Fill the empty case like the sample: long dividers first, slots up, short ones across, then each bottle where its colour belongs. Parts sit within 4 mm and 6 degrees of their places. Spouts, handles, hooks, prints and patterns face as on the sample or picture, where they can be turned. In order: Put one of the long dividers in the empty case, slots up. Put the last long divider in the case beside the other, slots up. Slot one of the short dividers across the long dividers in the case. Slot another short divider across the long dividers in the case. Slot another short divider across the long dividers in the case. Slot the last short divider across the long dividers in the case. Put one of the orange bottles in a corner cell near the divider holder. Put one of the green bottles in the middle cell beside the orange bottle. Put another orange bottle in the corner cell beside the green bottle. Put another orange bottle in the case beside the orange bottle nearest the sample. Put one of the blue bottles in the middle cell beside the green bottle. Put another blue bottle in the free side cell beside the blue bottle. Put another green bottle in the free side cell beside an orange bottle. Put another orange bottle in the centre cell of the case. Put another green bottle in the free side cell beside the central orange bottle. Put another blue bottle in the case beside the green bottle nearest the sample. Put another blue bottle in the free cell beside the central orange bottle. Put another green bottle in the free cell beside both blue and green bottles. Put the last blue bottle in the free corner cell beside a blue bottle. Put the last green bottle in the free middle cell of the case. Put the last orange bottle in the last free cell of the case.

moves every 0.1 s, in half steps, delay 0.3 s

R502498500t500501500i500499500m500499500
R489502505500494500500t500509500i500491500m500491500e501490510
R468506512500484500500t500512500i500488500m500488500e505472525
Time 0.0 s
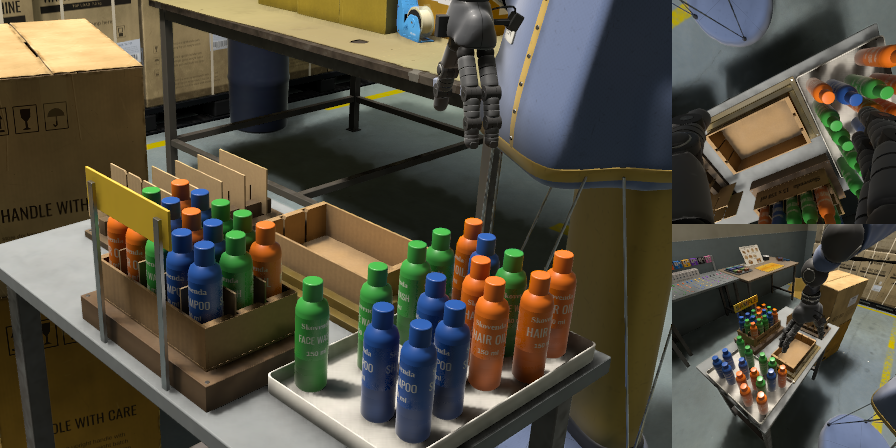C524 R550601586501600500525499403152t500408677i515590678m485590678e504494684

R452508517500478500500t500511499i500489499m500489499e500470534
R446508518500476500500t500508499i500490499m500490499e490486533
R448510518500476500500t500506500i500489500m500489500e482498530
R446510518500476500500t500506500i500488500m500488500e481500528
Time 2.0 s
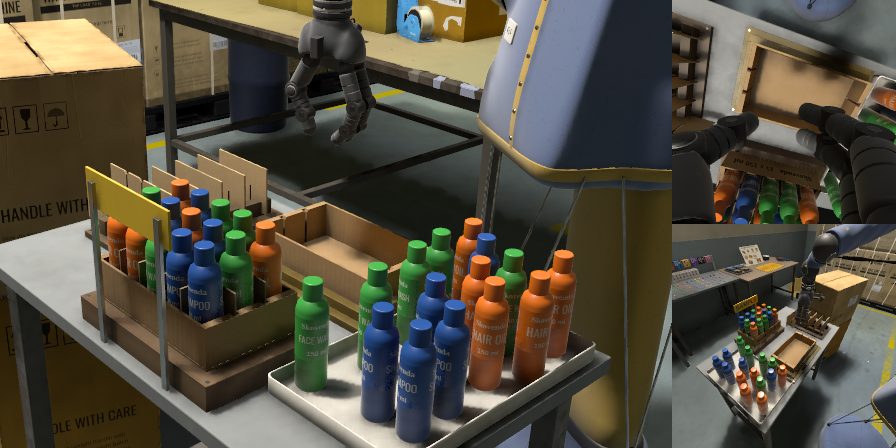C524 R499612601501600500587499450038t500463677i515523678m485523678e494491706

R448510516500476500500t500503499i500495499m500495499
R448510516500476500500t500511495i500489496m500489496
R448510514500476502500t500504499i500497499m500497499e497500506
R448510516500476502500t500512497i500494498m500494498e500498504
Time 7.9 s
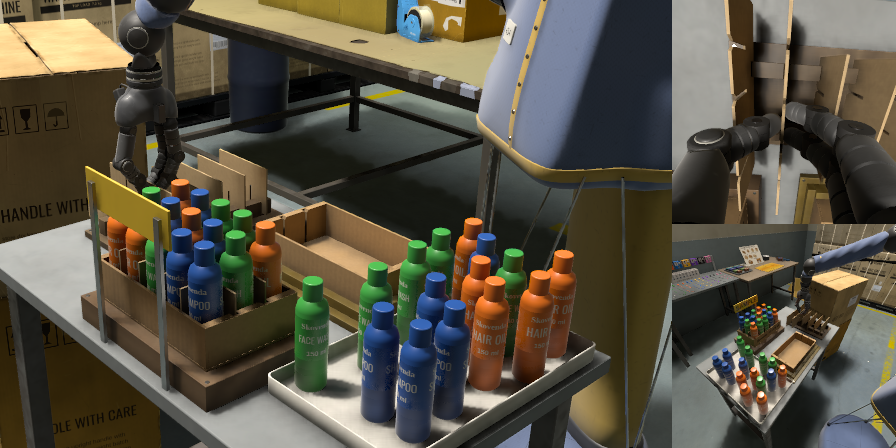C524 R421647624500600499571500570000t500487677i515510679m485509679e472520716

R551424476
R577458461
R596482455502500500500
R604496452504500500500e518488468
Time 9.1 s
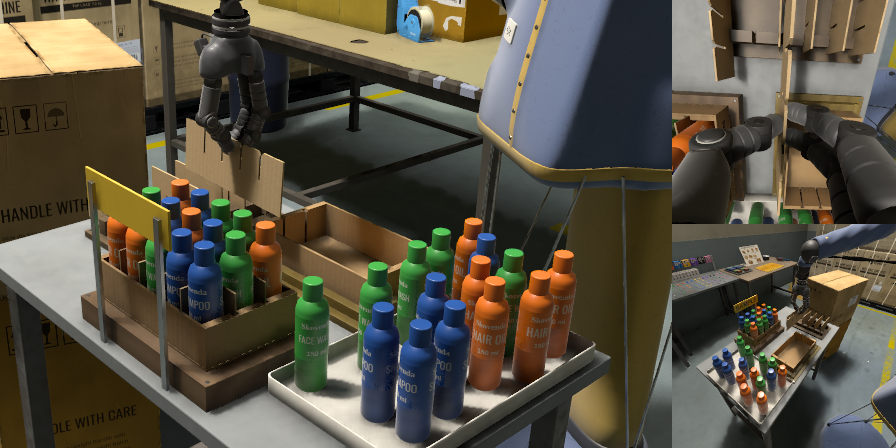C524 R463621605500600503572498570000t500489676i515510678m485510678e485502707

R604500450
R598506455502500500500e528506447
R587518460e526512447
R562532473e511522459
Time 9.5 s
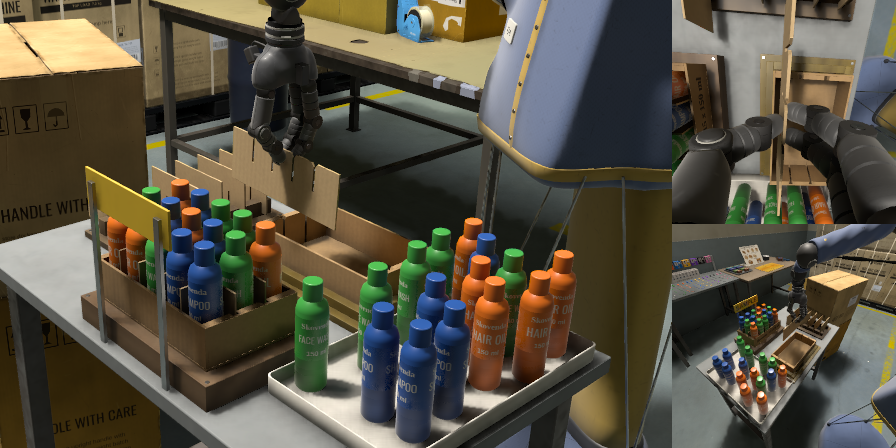C524 R485621595500600505572496570000t500489676i515510678m485510678e490502697

R532540488500500498500
R510528497
hold
hold
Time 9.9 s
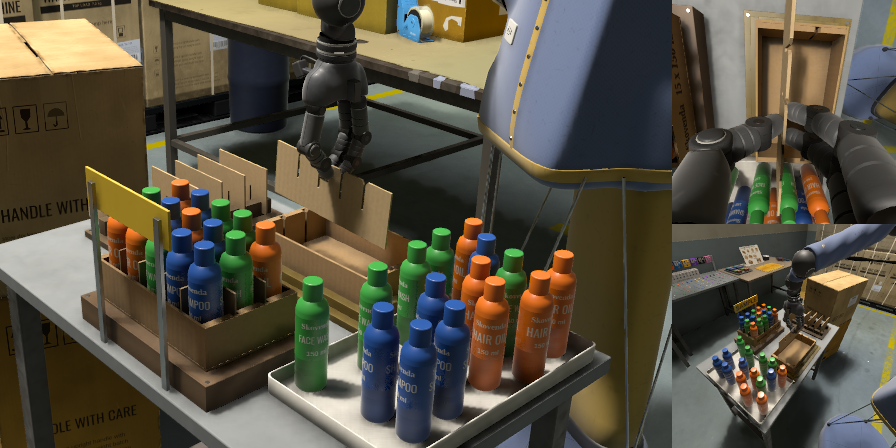C524 R503625587500600506572496570000t500489676i515510678m485510678e496503687

hold
hold
hold
R500498502
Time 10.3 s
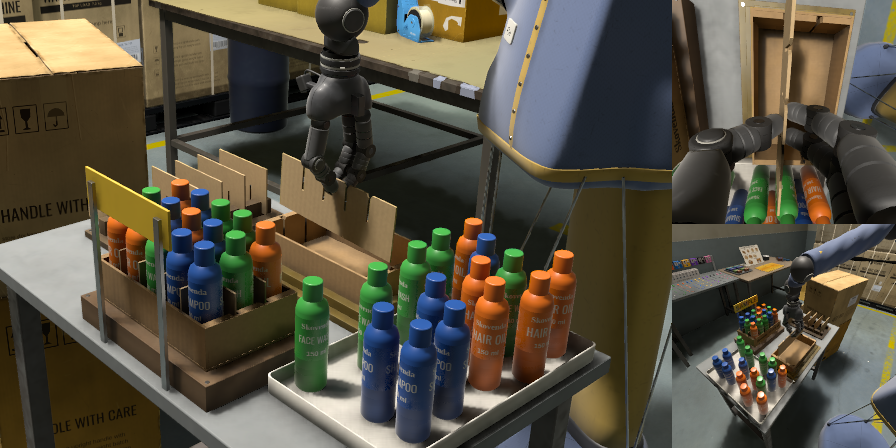C524 R504629587501600506572495570000t500489676i515510678m485510678e495506685

hold
hold
R502498502
hold
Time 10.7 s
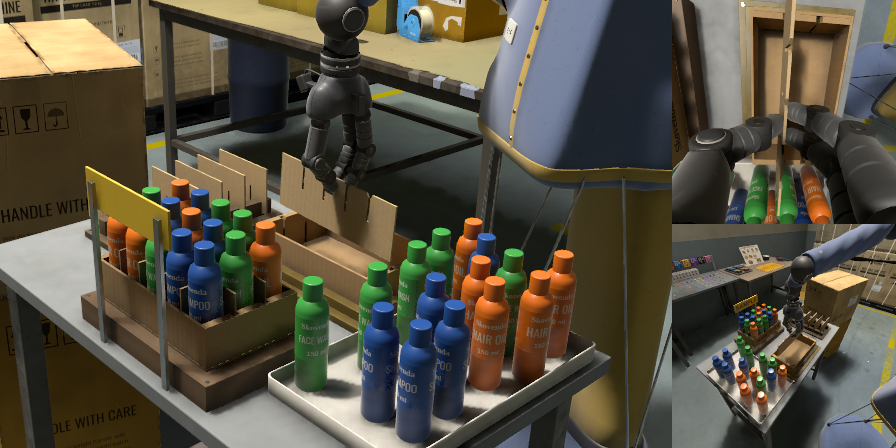C524 R503629587501600506572495570000t500489676i515510678m485510678e495506686

hold
R502500500
R502504500
R502508500502500498500
R502510500
R502510500
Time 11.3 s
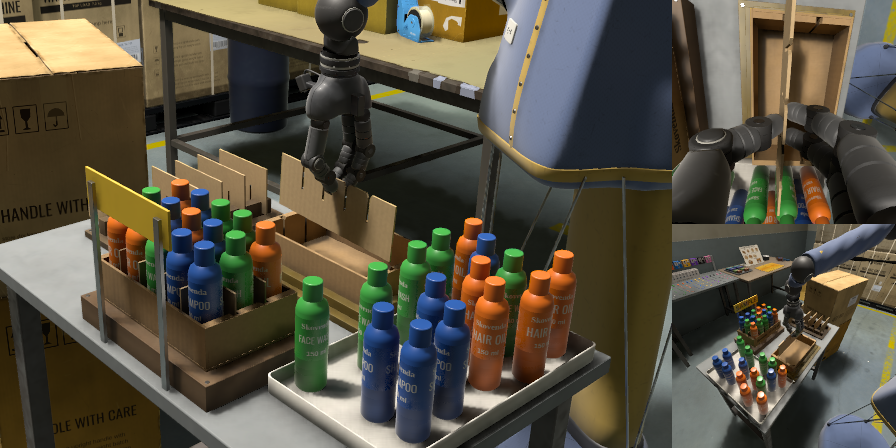C524 R503629587501600506572495570000t500489676i515510678m485510678e494506686

R502510500
R504510500502500498500
R504508498500500498500
R504508496
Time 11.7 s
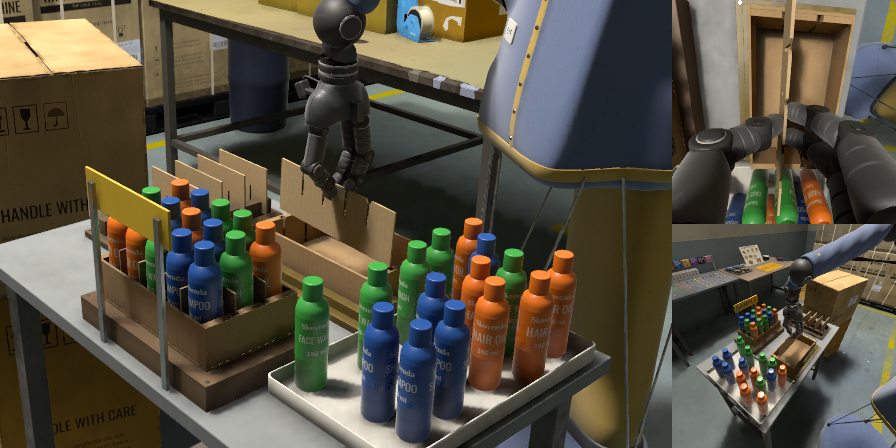C524 R503632587502600507571494570000t500489676i515510678m485510678e494508685

R502508498496500498500
R502508502496500496500
R497506506496500496500
R500504504496500498500
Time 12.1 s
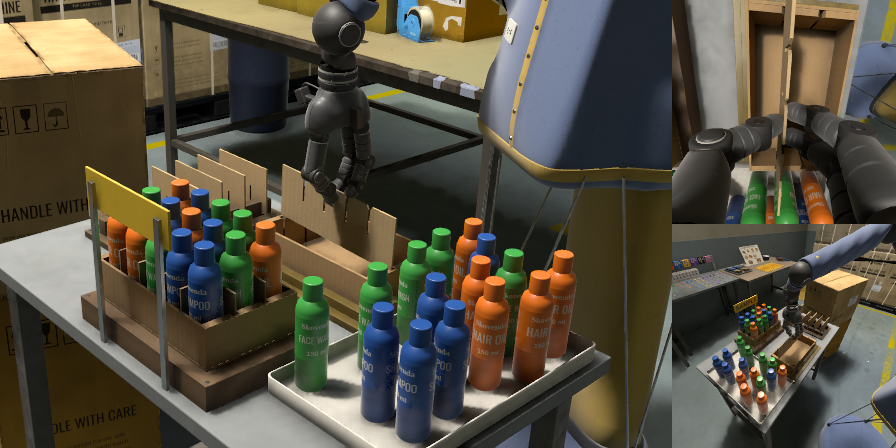C524 R504634586503600507571493570000t500489676i515510678m485510678e493510684

hold
hold
R502520502
R500542502
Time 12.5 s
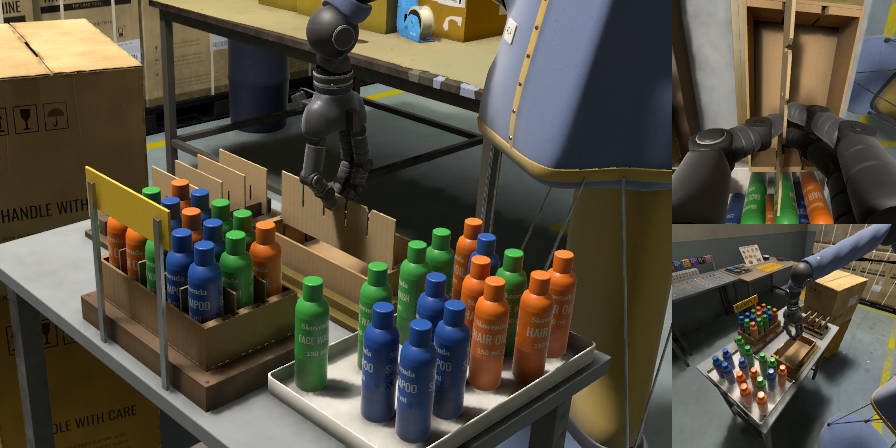C524 R503636587505600505571493570000t500489676i515510678m485510678e490512686

R500552502
R500544502
R502534502
R504522502
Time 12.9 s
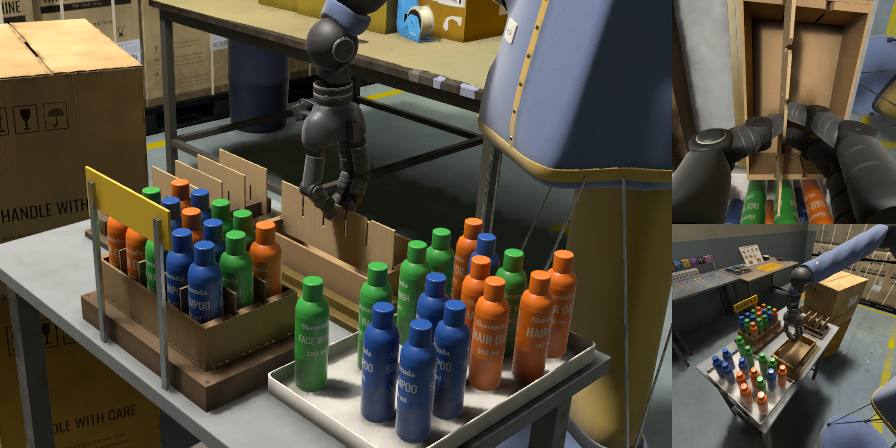C524 R503642587505600505571493570000t500489676i515510678m485510678e489515686

R504510500
hold
hold
hold
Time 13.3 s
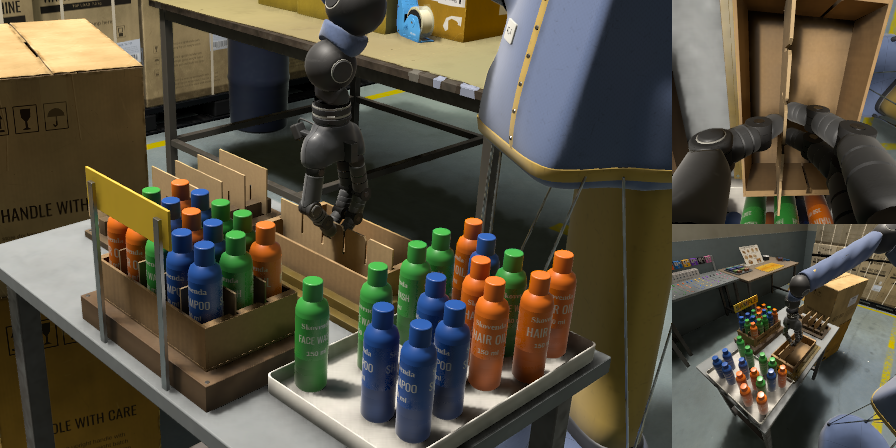C524 R503649587505600505571493570000t500489676i515510678m485510678e487520685

Rt500506498i500495498m500495498
R502496500t500499500i500499500m500499500
Rt500499500i500502500m500502500
R502494500t500498500i500503500m500503500
Rt500497500i500504500m500504500
R502494500t500495500i500505500m500505500
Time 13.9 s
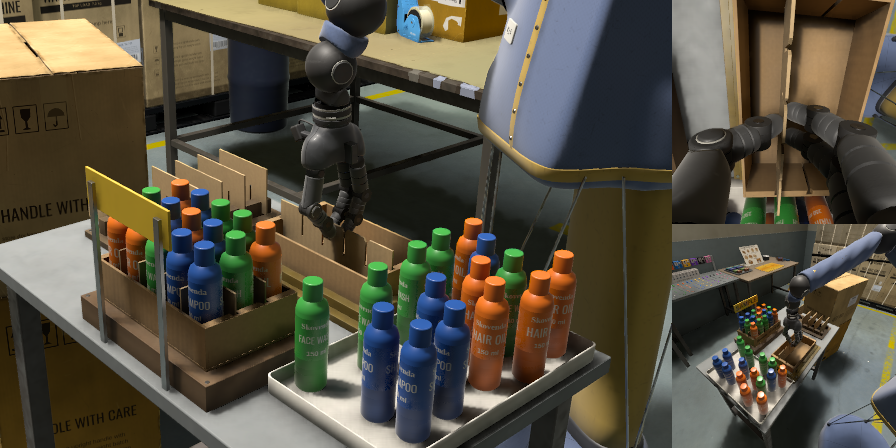C524 R503649587505600505571493570000t500488676i515510678m485510678e487520685

hold
R502492500
R502472502495500506500
R497450506491500509500t500499500e501462530
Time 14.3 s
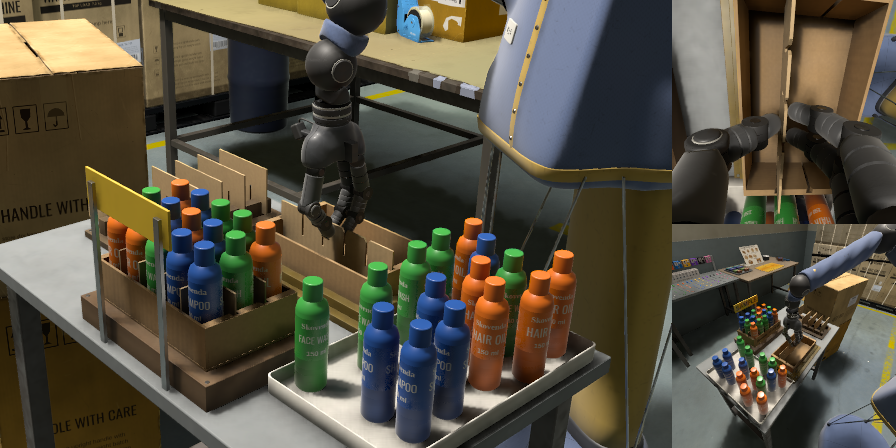C524 R503648587505600505571493570007t500485676i515514678m485514678e487520685

R468442514491500507500e497458540
R435446523
R408462530
R396478532
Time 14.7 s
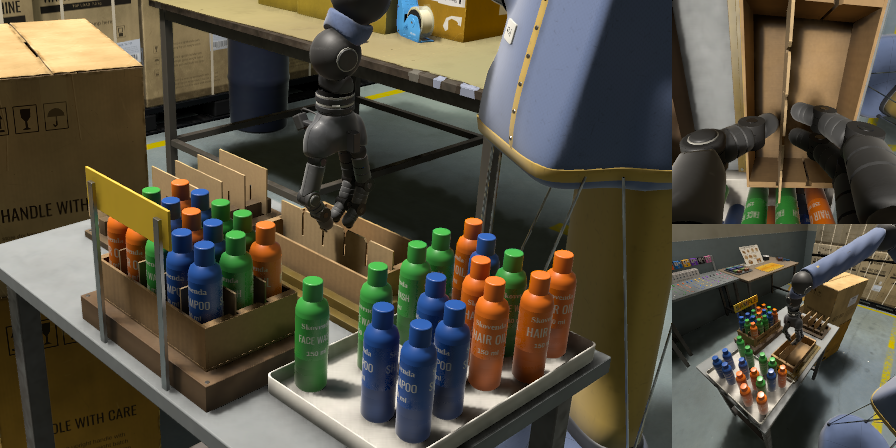C524 R503643587502600501571497570012t500482676i515517678m485517678e487515688

R395488534
R395492534
R393492534
R395496534e490504517
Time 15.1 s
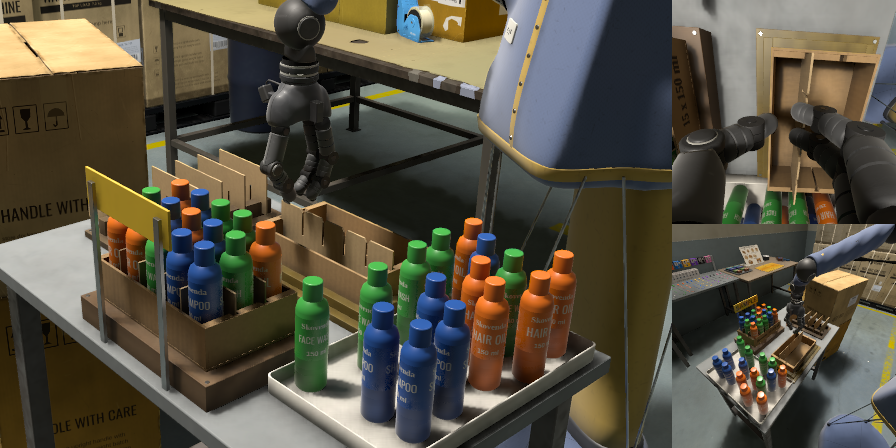C524 R485635593501600499571500570012t500482676i515517678m485517678e485510697

R396496532
R396496532
R398498532
R398500532
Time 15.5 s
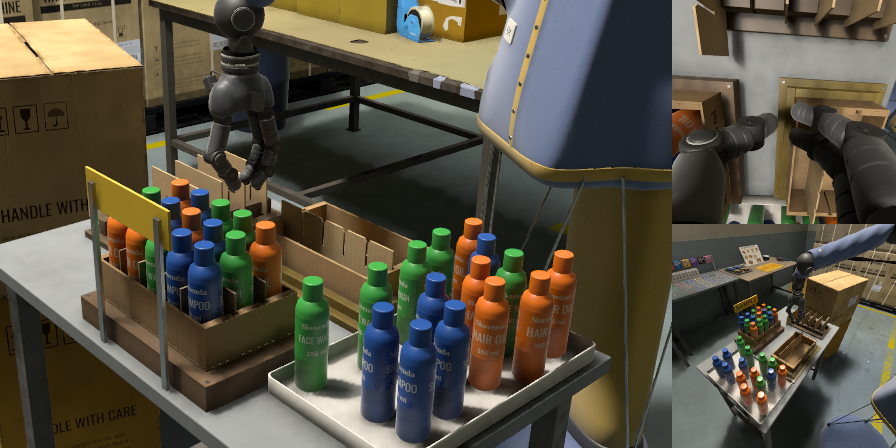C524 R462634600502600499571499570012t500482676i515517678m485517678e481511703

R400502533
R402502531
R404506529
R408510528
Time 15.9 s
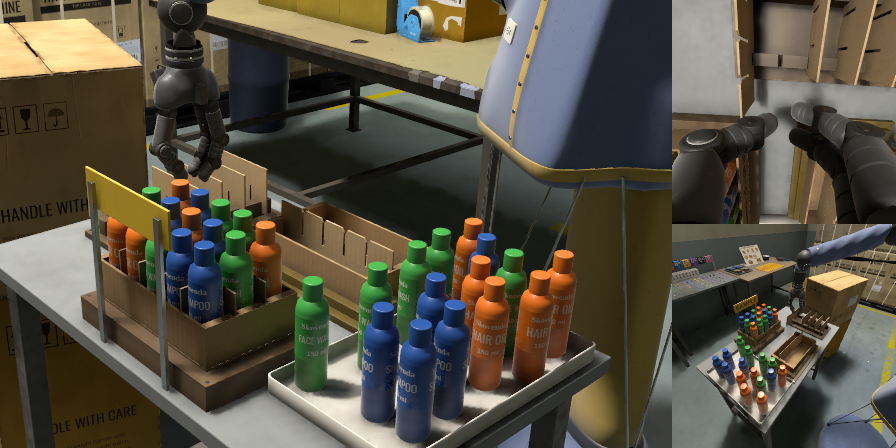C524 R439634607502600499571499570012t500482676i515517678m485517678e479513706

R429516522
R452520515e485546488
R477516507e487538492
Re495520493
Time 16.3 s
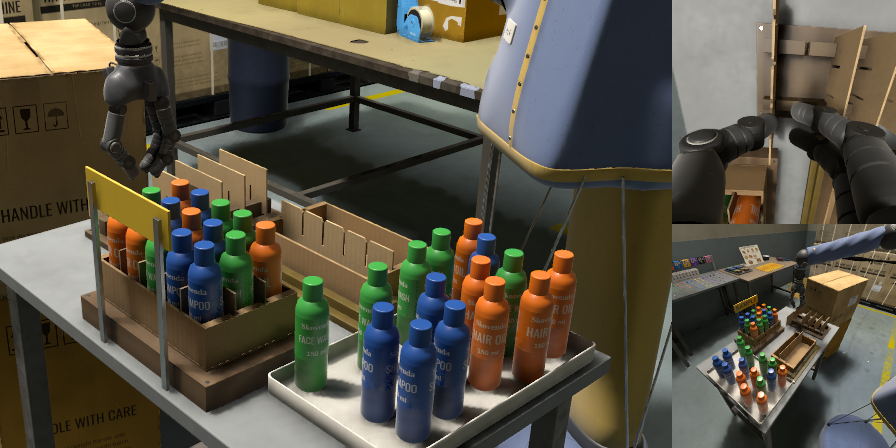C524 R418636613502600499571499570012t500482676i515517678m485517678e477519705

hold
hold
hold
hold
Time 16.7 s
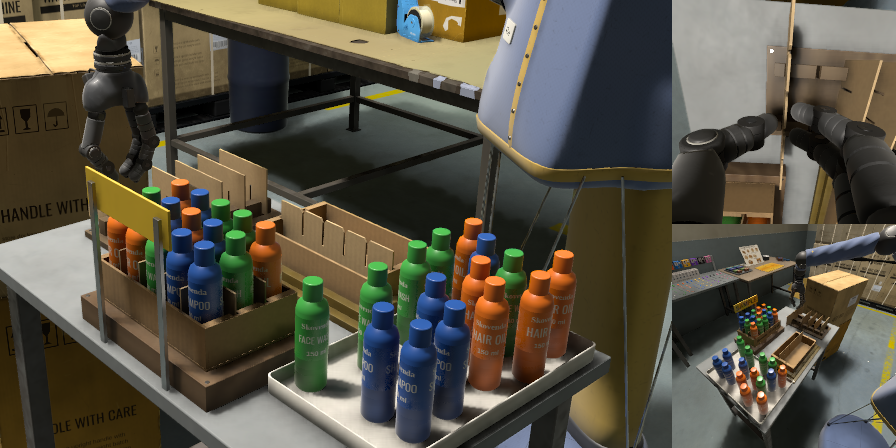C524 R411639615501600499571500570012t500482676i515517678m485517678e475524704

hold
R504498496
R504498496
hold
hold
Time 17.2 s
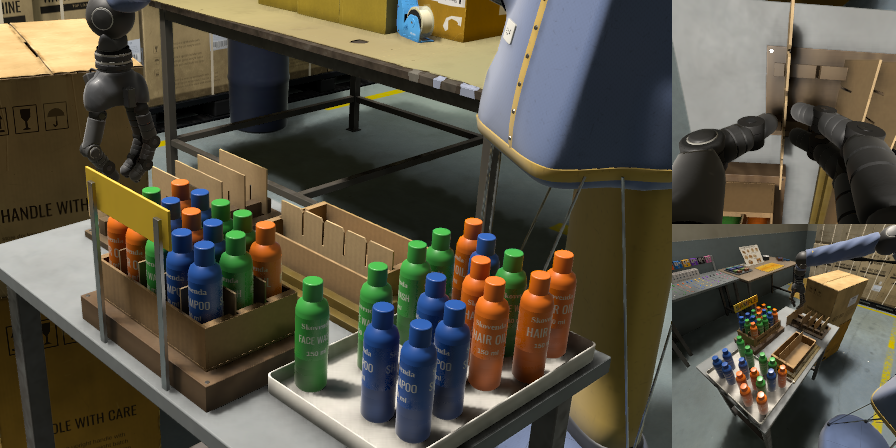C524 R411639615501600499571500570012t500482676i515517678m485517678e475524704

R502520500
R504540500
R504548500
R502538498500500502500
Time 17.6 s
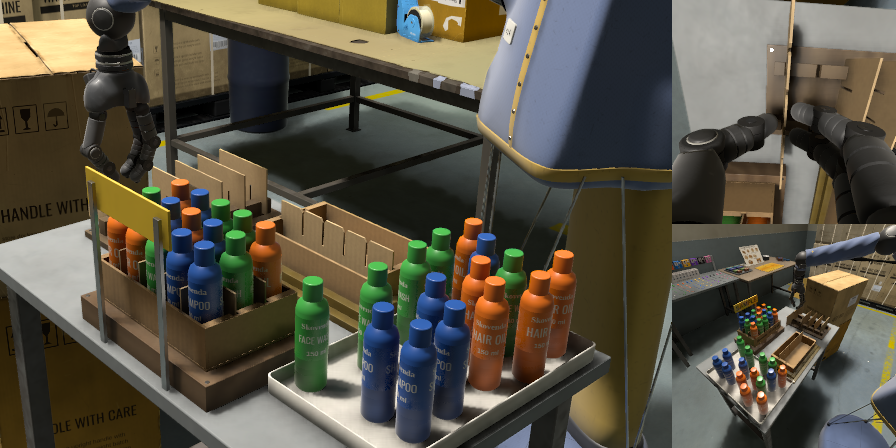C524 R411640615501600499571500570012t500482676i515517678m485517678e475524704

R502524498
hold
hold
R504496500
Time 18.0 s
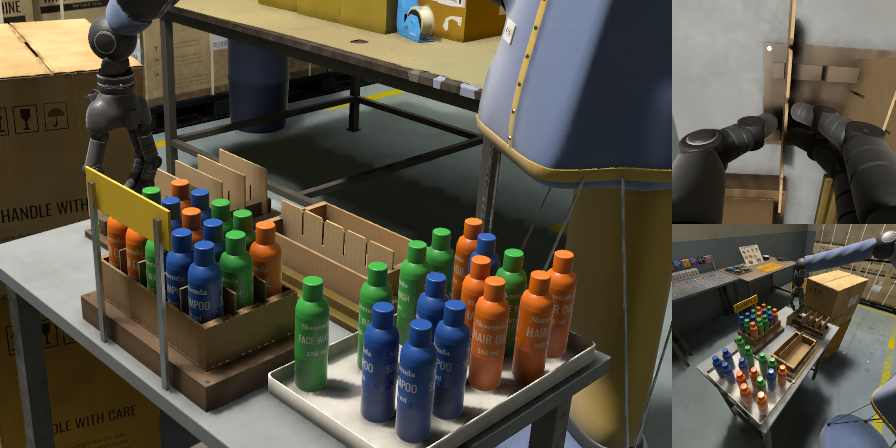C524 R411649615501600499571500570012t500482676i515517678m485517678e473529704

Rt500504500i500496500m500496500
Rt500505500i500495500m500495500
Ri500495500m500495500
Rt500505500i500495500m500495500
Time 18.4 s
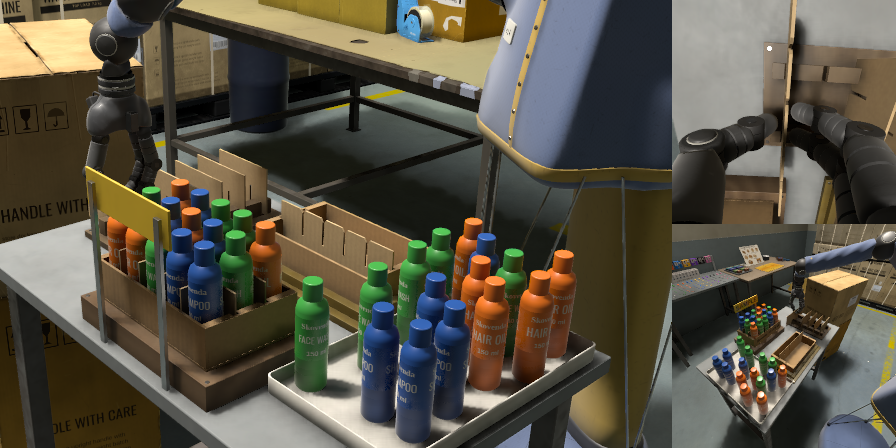C524 R411649615500600499571500570012t500482676i515517678m485517678e473529704

Rt500505500i500495500m500495500
Rt500502500i500495500m500495500
Rt500504498i500496498m500496498
Rt500509495i500493496m500493496
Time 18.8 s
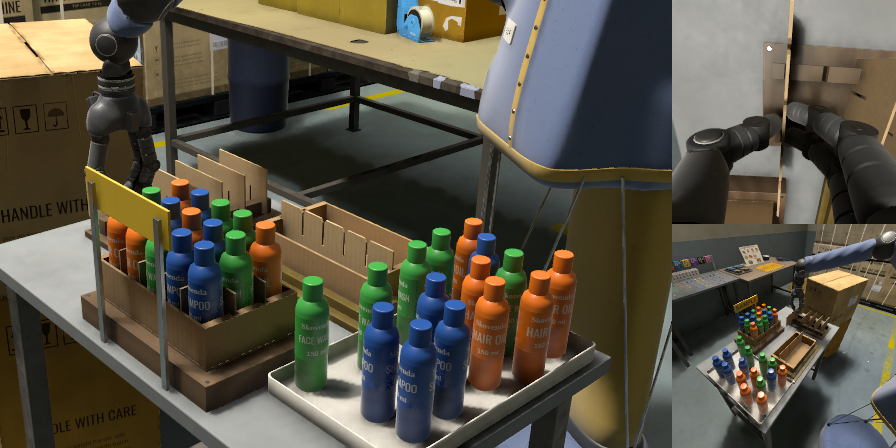C524 R411649615500600499571500570001t500487677i515511678m485511678e473529704

R502494498t500514493i500491495m500491495
R502466498t500513494
R502432498i500490496m500490496
R502404498
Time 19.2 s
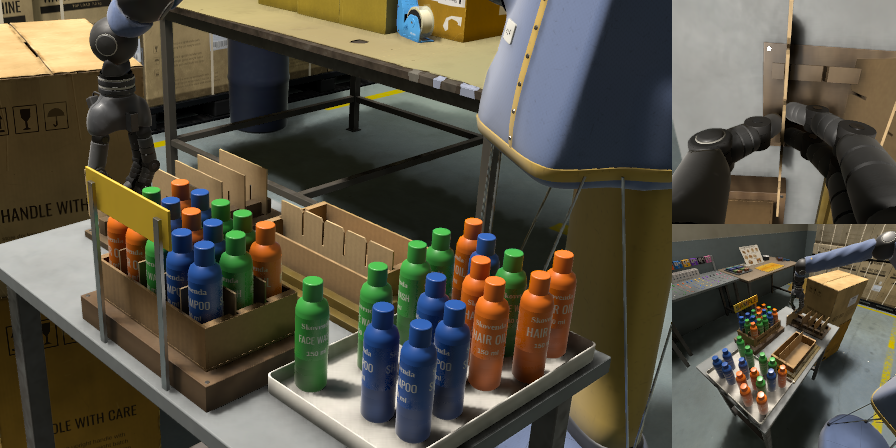C524 R411649615500600499571500570000t500488676i515509678m485509678e473529704

R508394499
R531402494502500500500
R558422487
R585456482
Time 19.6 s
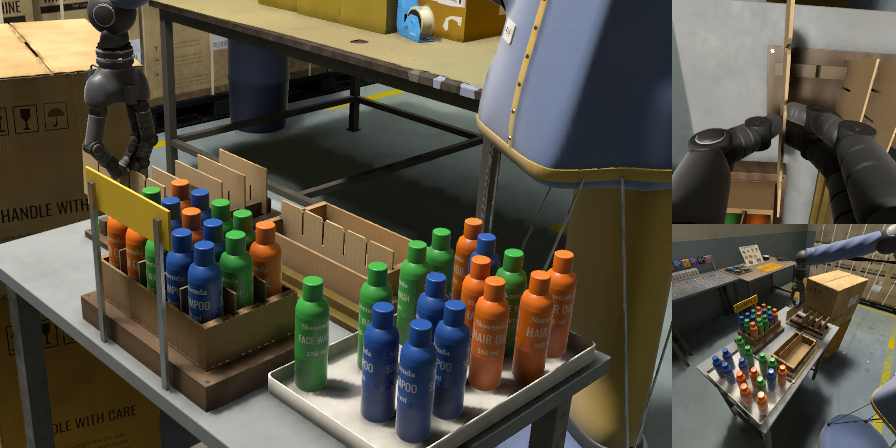C524 R411635615500600499571501570000t500489676i515509678m485509678e475523705

R603484480502500498500
R611498479504500498500
R613500477
R614500475502500498500e509488495
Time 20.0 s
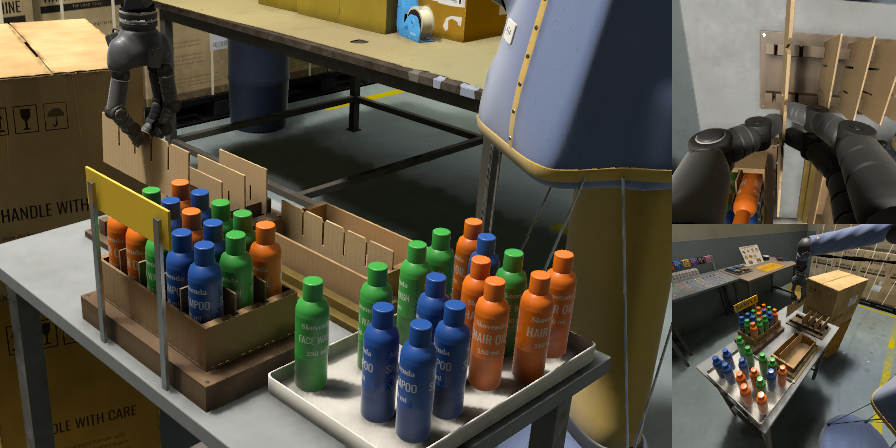C524 R425621612499600500571501570000t500489676i515509678m485509678e480511707

R614500475502500498500
R614498475502500498500
R616500475502500498500
R613500477502500498500
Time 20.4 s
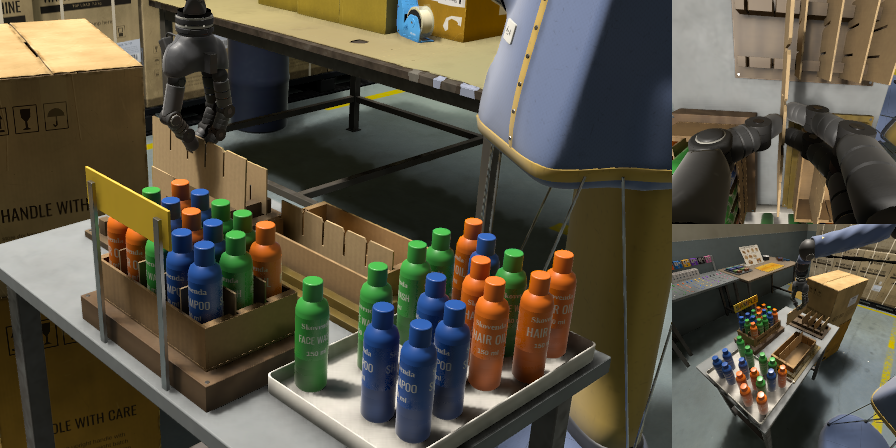C524 R448622608500600502571499570000t500489676i515509678m485509678e481507709

R611498477
R611498477502500498500e516494470
R613498477
R614498475502500498500
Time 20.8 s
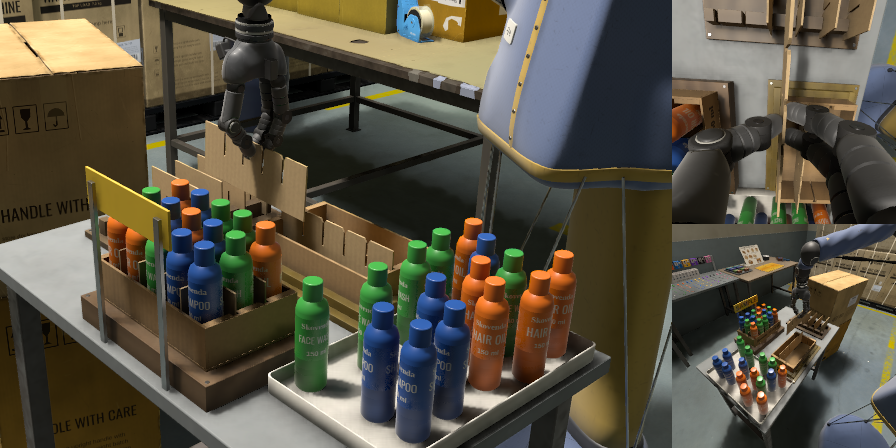C524 R472622604499600503571498570000t500489676i515509678m485509678e483505707

R611500477502500498500
R605508478502500498500
R593520481502500498500
R564534487
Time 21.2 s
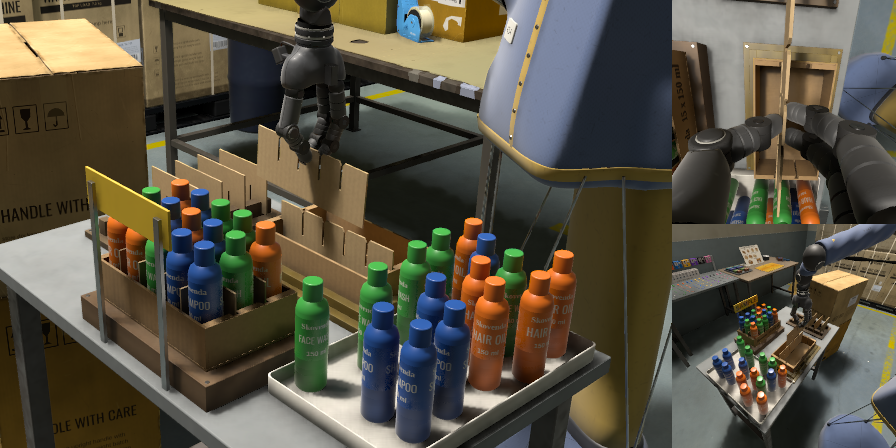C524 R495622599500600504571497570000t500489676i515509678m485509678e487503701

R535542494e499526476
R512530499
hold
hold
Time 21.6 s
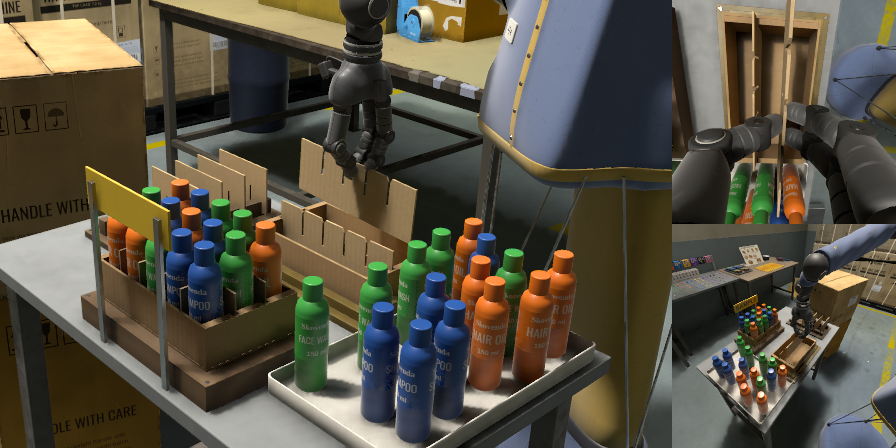C524 R512627596500600506571496570000t500489676i515509678m485509678e490506693

R502496500
hold
hold
R502502500
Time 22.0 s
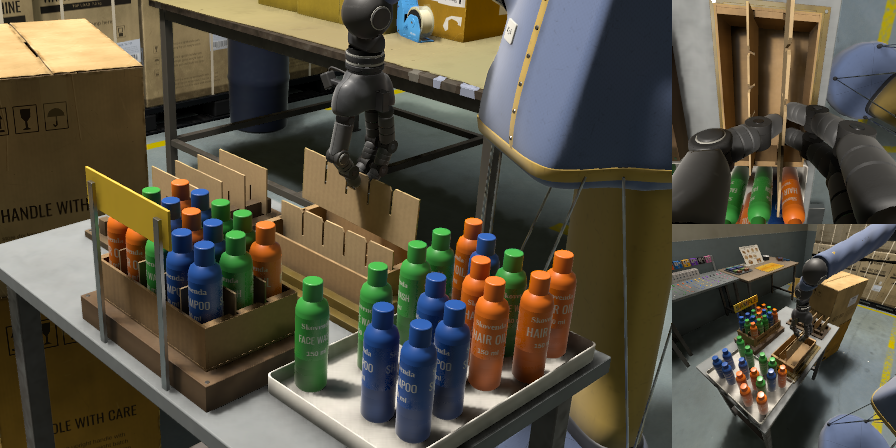C524 R513630596500600506571496570000t500489676i515509678m485509678e489508692

R502506500
R502508500
R502510500
R502510500
R502510500
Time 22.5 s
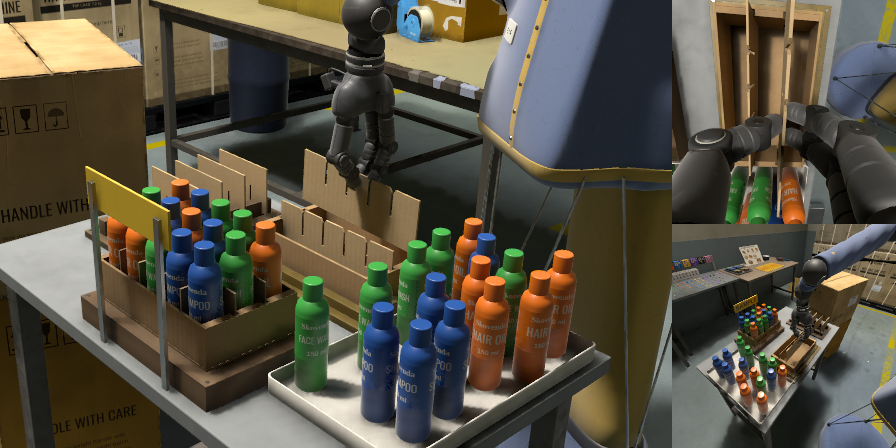C524 R513631596501600506571496570000t500489676i515509678m485509678e489508692

R504510498
R506508499
R504508498498500498500
R502508500496500498500
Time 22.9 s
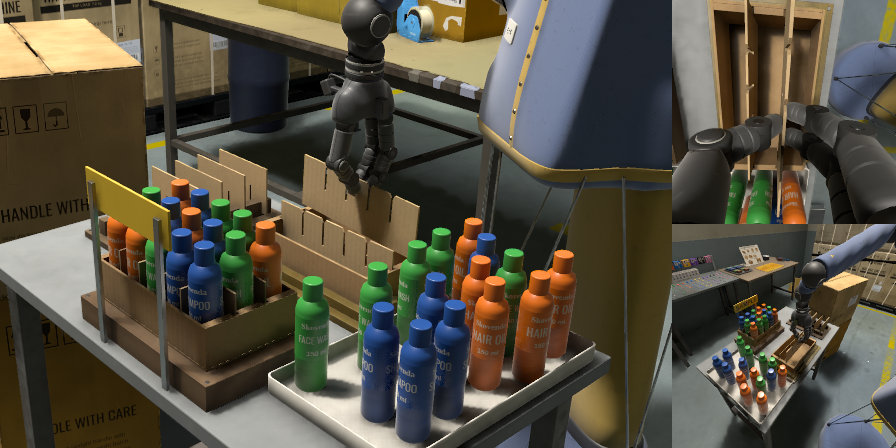C524 R513633596500600506571496570000t500489676i515509678m485509678e489510691

R498508504494500495500
R500506504
hold
hold
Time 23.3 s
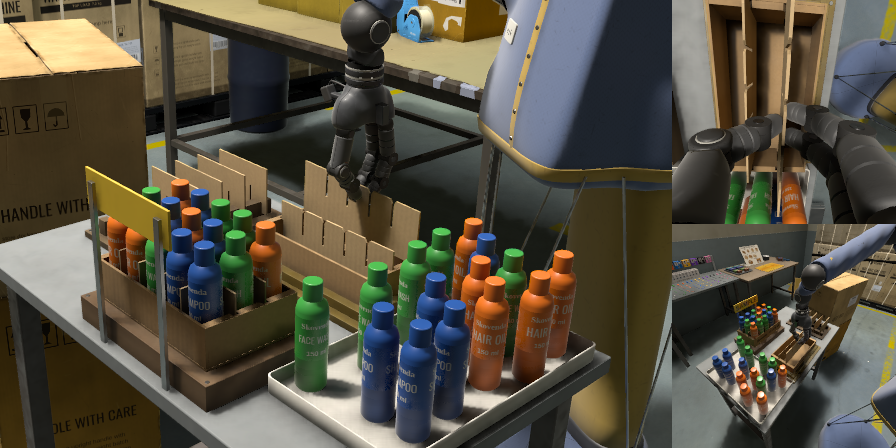C524 R513635595502600505571496570000t500489676i515509678m485509678e487512691

hold
hold
hold
hold
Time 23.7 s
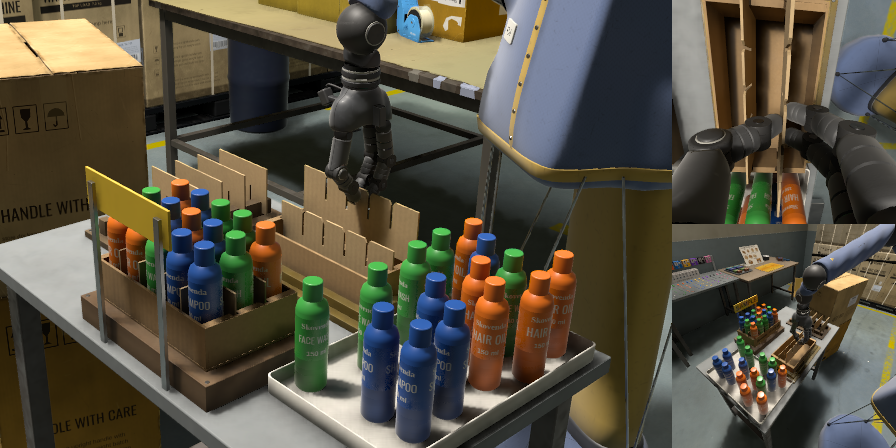C524 R513636596503600503571496570000t500489676i515509678m485509678e485513693

hold
R502498502
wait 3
R500520500
R500542500
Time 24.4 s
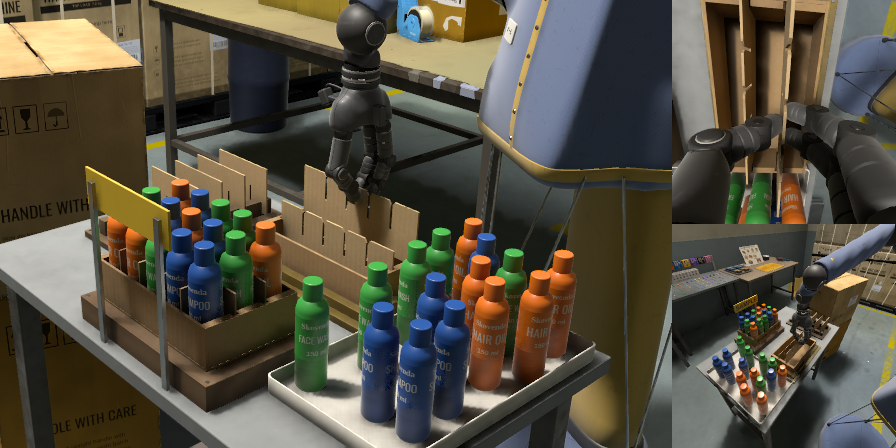C524 R513636596503600503571496570000t500489676i515509678m485509678e485513694

R502550500498500500500
R502544500
R502534502
R502522500
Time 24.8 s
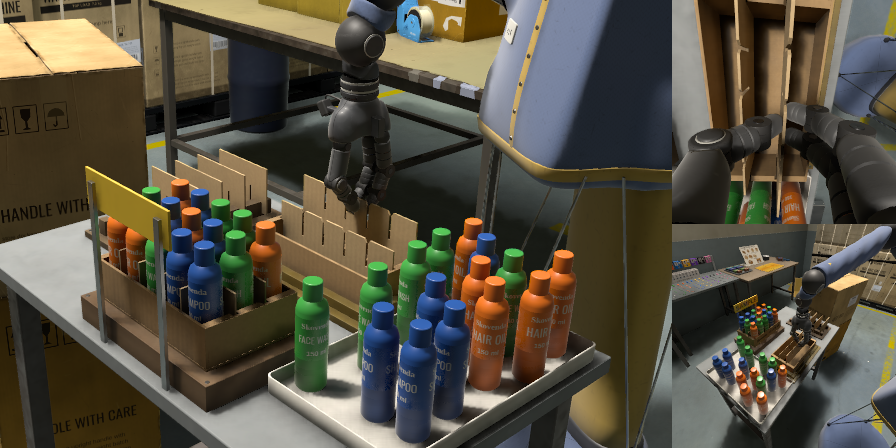C524 R512642596503600503571495570000t500489676i515509678m485509678e484516693

R502510500
hold
hold
hold
